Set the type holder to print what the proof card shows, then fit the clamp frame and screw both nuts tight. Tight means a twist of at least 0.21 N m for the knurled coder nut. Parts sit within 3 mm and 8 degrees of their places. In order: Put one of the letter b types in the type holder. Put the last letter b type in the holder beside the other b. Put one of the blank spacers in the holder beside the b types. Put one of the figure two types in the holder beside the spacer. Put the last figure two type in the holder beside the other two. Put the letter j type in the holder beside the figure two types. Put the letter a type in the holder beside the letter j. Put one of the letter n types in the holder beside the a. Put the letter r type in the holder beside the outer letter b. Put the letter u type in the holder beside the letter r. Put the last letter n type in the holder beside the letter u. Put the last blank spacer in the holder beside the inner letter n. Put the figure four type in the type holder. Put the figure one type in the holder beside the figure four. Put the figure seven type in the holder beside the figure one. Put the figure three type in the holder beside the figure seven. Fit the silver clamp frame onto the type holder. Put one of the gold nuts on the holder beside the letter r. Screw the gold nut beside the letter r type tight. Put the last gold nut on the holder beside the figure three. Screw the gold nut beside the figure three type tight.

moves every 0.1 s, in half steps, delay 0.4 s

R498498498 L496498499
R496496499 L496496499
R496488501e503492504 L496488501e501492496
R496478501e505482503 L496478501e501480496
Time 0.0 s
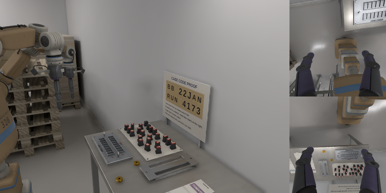C517 R414568458500600500462500592126t500426646i500574647e371510422 L393589555500600500538500408126t500575646i500426647e338523562

R498468498e505472503 L498468498e501470496
R498462498e503464504 L498462498e501462496
R498454498e500460508 L498454498e498458492
R496444501e492456520 L496446501e499454486
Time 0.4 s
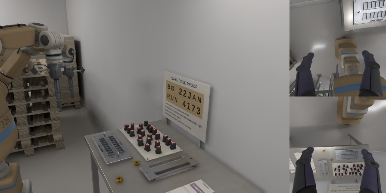C517 R413566458500600500462500593126t500426646i500574647e371508422 L393587555500600500538500408126t500575646i500426647e337521562

R496446501e492458520 L496446501e499456486
R498452500e498460511 L496452501e500458492
R498454498e502460508 L498454498e501458494
R498456498e502460508 L498456498e501460494
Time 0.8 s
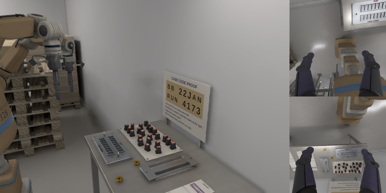C517 R413556458500600500462500593126t500426646i500574647e369499424 L393577555500600500538500408126t500575646i500426647e337511560

R498460500e505462503 L498458498e502460498
R496458501e505460503 L496456499e502460498
R496454499e501460506 L496454501e501458496
R498456498e503462504 L496458501e501462496
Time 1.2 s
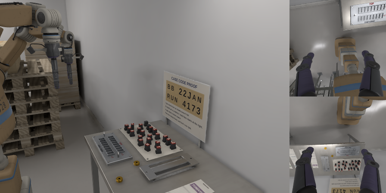C517 R413546458500600500462500593126t500426646i500574647e368489425 L393567555500600500538500408126t500575646i500426647e336501559

R498456498e503460506 L498456498e501460496
R496456501e503460506 L498456498e501458496
R496456501e502460508 L498454500e501458496
R496458499e505460503 L496458501e502460500
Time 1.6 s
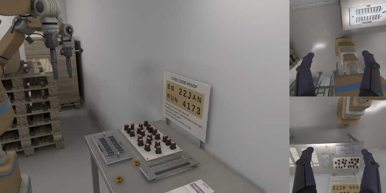C517 R414537458500600500462500593126t500426646i500574647e368480425 L393558555500600500538500408126t500575646i500426647e336492558

R498454498e503460506 L496456499e502458498
R498456498e503460506 L496458499e504460497
R496456501e503460506 L496454499e503460495
R496456501e503460504 L498454498e501458496
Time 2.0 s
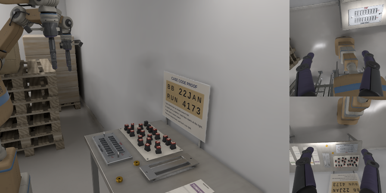C517 R413528458500600500462500593126t500426646i500574647e368471425 L393548555500600500538500408126t500575646i500426647e335482558

R496458499e504460501 L498458498e502460498
R496458499e505460503 L496458501e502460498
R498456498e505460505 L496456501e502458498
R498460498e508460500 L496460499e500458500
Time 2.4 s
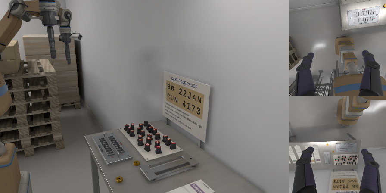C517 R414519458500600500462500593126t500426646i500574647e368464426 L393540555500600500538500408126t500575646i500426647e335475558

R496470499e516464487 L496470499e502462508
R496478499e515474491 L496478499e503472506
R498486500e506488501 L498486498e502488500
hold
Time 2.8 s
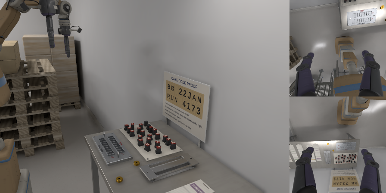C517 R414510458500600500462500593126t500426646i500574647e369452425 L393531555500600500538500408126t500575646i500426647e334463558

R496498499 L496496501
hold
hold
hold
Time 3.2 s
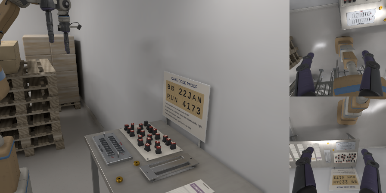C517 R414507458500600500462500592126t500426646i500574647e370449423 L393528555500600500538500408126t500575646i500426647e334459559

B501499499
B504498495
B509495491
B513492486
B517490481
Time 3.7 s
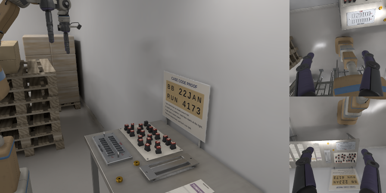C517 R414507458500600500462500593126t500426646i500574647e370449423 L393528555500600500538500408126t500575646i500426647e334459558

B522488477
B525486474
B529483469
B532481466
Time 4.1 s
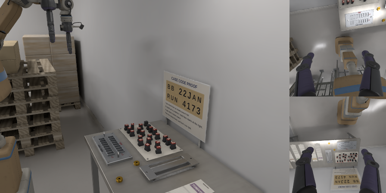C517 R418507454500600500465500594126t500426646i500574647e374449420 L400528552500600500535500406126t500575646i500426647e344459556

B535480462
B537478460
B540476457
B542476455
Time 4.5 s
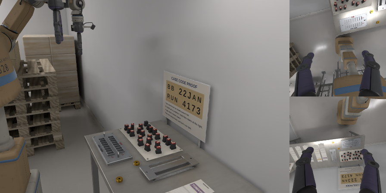C517 R428507444500600500473500596126t500426646i500574647e383449413 L419528542500600500527500404126t500575646i500426647e364459551

B541476456
B542475455
B542475454
B543474454
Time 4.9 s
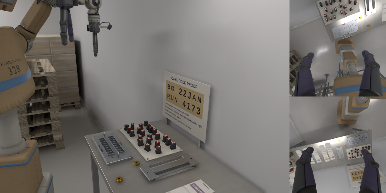C517 R442507426500600500485500599126t500426646i500574647e393449401 L446528525500600500515500401126t500575646i500426647e393459541

B541475456
B540476456
B539477458
B537478461
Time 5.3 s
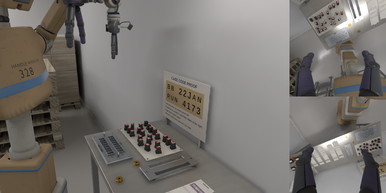C517 R455507405500600500499500600126t500426646i500574647e402449387 L472528503500600500501500400126t500575646i500426647e422459526

B534480464
B531482467
B528484470
B524486474
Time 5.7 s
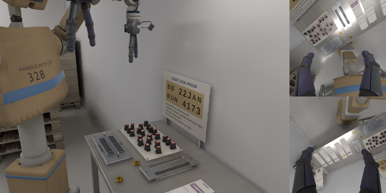C517 R464507383500600500512500599126t500426646i500574647e409448373 L494528478500600500488500401126t500575646i500426647e446459508

B521488477
B516490482
B512493487
B508495491
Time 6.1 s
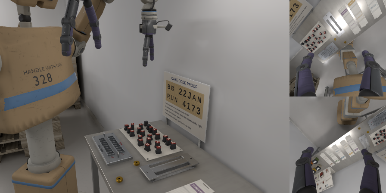C517 R469507368500600500521500598126t500426646i500574647e413448364 L506528460500600500479500402126t500575646i500426647e459459497

B504498496
hold
hold
hold
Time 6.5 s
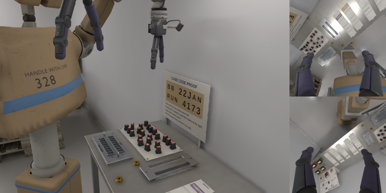C517 R471507358500600500526500596126t500426646i500574647e414448357 L514528448500600500474500404126t500575646i500426647e469459487

hold
hold
hold
hold
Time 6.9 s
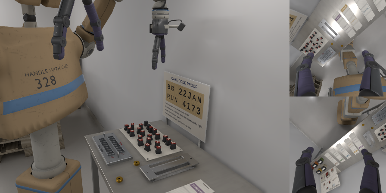C517 R471507358500600500527500596126t500426646i500574647e415449357 L514528447500600500473500404126t500575646i500426647e470459486

hold
L496506511500496500500t500491500i500510500
L498514523500488500500t500488500i500512500
L499528539500480500500t500489500i500511500
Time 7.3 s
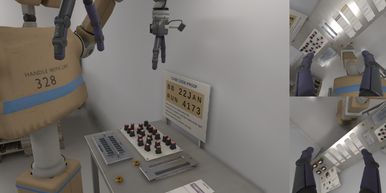C517 R471507357500600500527500596126t500426646i500574647e415449357 L515528447500600500473500404126t500575646i500426647e470459486

L499540555500470500500t500492500i500511500
L495554570500460500500t500494500i500511500
L492568585500450500500t500495500i500511500
L488576594500444500500t500494500i500511500
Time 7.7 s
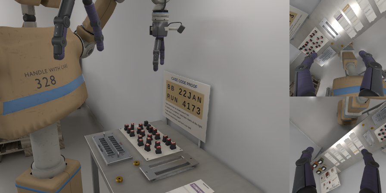C517 R471507357500600500527500596126t500426646i500574647e415449357 L515531451500600500481500402108t500563646i500438647e473460492

L484578593500442500500t500493500i500511500
L479580590500440500500t500492500i500511500
L476582586500440500500t500492500i500511500
L472582585502440500500t500492500i500512500e501552579
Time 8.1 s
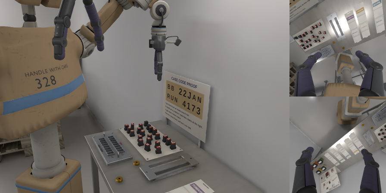C517 R471507358500600500527500596126t500426646i500574647e415449357 L514546468500600500517500401087t500555646i500451647e480466513

L467582580502440500500t500492500i500512500e495550570
L464582576500440500500t500492500i500512500e493554567
L463582572500440500500t500489500i500506500e491564567
L460580567502440500500t500488500i500505500e490576563
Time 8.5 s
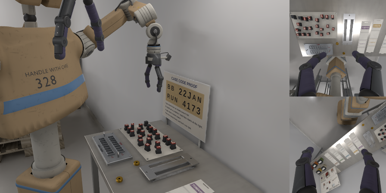C517 R471507358500600500527500596126t500426646i500574647e415449357 L509565488500600499558500419064t500545646i500464647e482478533

L455582564502438500500t500487500e483580560
L457580559502440500500t500497499i500508498e476578556
L454582556500440500500t500489496i500519493e469580549
L453580552500442498500t500497500i500499500e460572547
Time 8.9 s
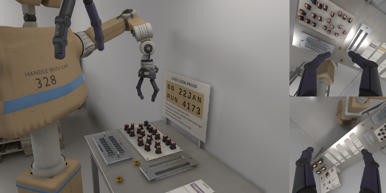C517 R471507358500600500527500596126t500426646i500574647e415449357 L501583504500600499588500453041t500532647i500475647e479492548

L452580548502442498500i500494502e461566538
L453576542502444500500e460558534
Re505502503 L454570536500448500500e460548526
L463556528500456498500e467530519
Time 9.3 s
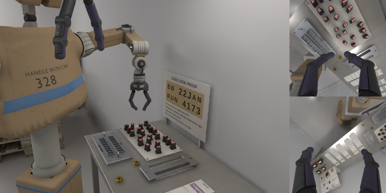C517 R471507358500600500527500596126t500426646i500574647e415449357 L492602516500600499600500497018t500521644i500487643e471509560

L469544520500466498500e476518511
L478530512500476500500e487512507
L485518509500484500500
L493506504
